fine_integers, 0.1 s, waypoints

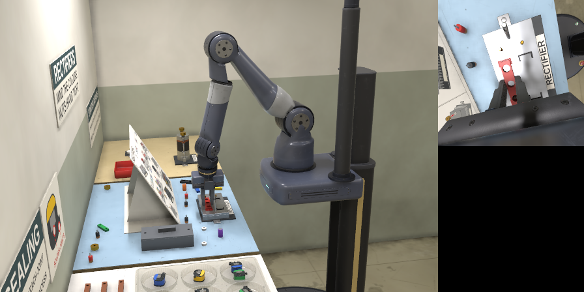R 374 -16 41, 1 -17 -98, -100 0 -1, 19. Base. Camera 562 1568 771, -14 -94 -31, -99 15 -2
37385,-1617,4128,21272,-21381,1954,1915,0,0,0

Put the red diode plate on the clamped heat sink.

37398,-1573,4199,21270,-21372,1963,2615,58,-29,7
